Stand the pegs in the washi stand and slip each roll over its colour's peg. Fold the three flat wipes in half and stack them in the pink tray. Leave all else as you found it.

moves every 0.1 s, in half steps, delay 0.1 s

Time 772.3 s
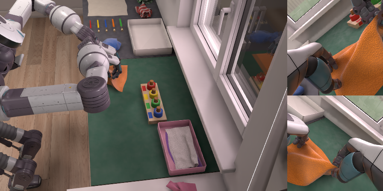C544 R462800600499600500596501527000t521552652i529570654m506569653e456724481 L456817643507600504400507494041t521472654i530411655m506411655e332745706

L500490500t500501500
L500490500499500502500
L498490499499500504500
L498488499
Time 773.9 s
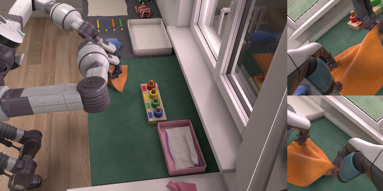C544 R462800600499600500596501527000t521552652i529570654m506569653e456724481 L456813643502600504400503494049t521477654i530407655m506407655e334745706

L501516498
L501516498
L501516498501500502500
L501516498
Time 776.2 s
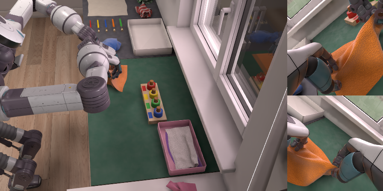C544 R462799600499600500596501527000t521552652i529570654m506569653e456724481 L454818642501600504400501494022t521465652i530423653m506420654e335745706

Lt501497500m500502500
L500502500501500498500t500501501i500499501m500501500
L500502500t500503501
hold
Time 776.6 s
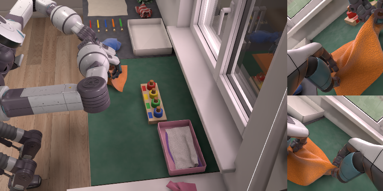C544 R462800600499600500596501527000t521552652i529570654m506569653e456724481 L454819642502600504400502494015t522459652i530424654m506422654e334745706

Lm500501501
hold
L498504501t500497500i500503500m500503500
L496504501501500498500t501491498i499507498m500505498
L494504500t501488497i499510497m500505498
L496504501499500498500t501488497m500504499
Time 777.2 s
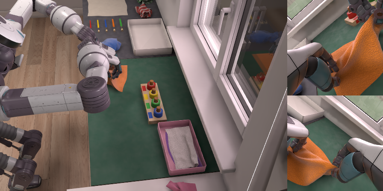C544 R462799600499600500596501527000t521552652i529570654m506569653e456724481 L454819642502600504400503494007t522456651i529429653m506427653e333745706

L496502501i500505499
L494502500501500498500m500503499
Lt501494498i500505499m500504499
L496504501501500498500t501493498i500506498
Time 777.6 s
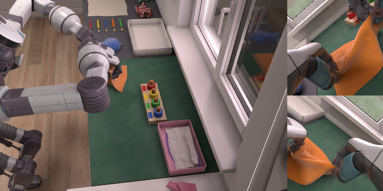C544 R462800600499600500596501527000t521552652i529570654m506569653e456724481 L453819642504600504400504494001t522451650i529431653m506428653e332745706

Lt501494499
Lt500496499i500505499
Lt500497499i500504499
Lt500500501i500503499m500502500
L498504499
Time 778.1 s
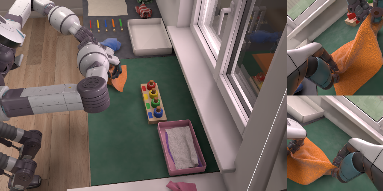C544 R462800600499600500596501527000t521552652i529570654m506569653e456724481 L453819642505600504400505494001t522451651i530430653m505429654e331745706

Lt501495498i500506498m501503499
Lt501492497i500509497m501505498
Li500510497
L498502499t501491497
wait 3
L498500501
hold
hold
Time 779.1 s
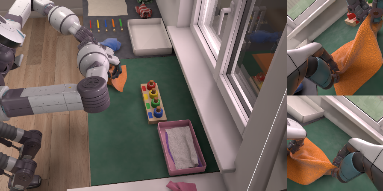C544 R462800600499600500596501527000t521552652i529570654m506569653e456724481 L452819642505600504400505494000t522451651i530431654m506430653e331745706

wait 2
L502492501
L501486502
L503482503
L503480503498500501500m500504499
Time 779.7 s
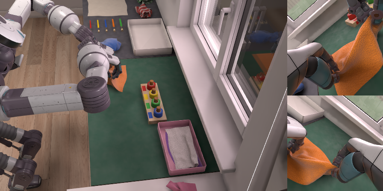C544 R462800600499600500596501527000t521552652i529570654m506569653e456724481 L452817642505600504400505494000t522451651i530432654m506430653e331744706

L503480505
L502480507
L502480507m500504498
L502480507498500501500
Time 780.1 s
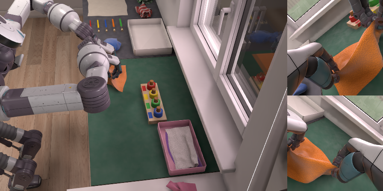C544 R462800600499600500596501527000t521552652i529570654m506569653e456724481 L453812643504600503400504494000t522452651i530432654m506431654e330744706

L502480507
L502480507
L503480505499500502500
L503480505
